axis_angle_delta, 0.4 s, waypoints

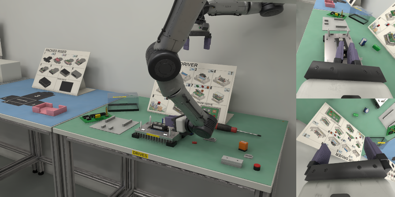R 498 -66 1214, 0 0 -100, 18 98 0, 94. L 379 149 933, 95 27 -15, 27 -96 0, 14. Base. Camera -542 782 1349, 83 -48 -28, -49 -87 1

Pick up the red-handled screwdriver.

right position: -5.0 -2.0 -6.3; rotation: 0.01 0.03 -1.00 32.7; gripper: 4.3
left position: -2.1 -1.6 4.4; rotation: -0.28 0.96 0.01 15.2
base: 0.0 0.0 0.0
